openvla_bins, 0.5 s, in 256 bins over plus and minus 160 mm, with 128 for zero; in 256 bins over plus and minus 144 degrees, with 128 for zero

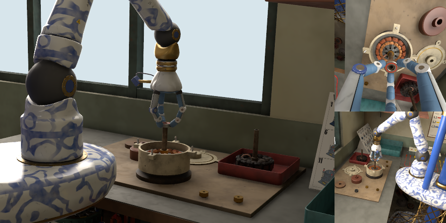R -6 30 1440, -2 98 18, 68 -12 73, 28, tips 0 -20 147, 21 13 147, -18 12 146. Base. Camera 473, 3 -98 -19

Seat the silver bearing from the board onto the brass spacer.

127 162 135 128 128 128 20 128 145 117 108 116 110 148 116 108 128 128 128
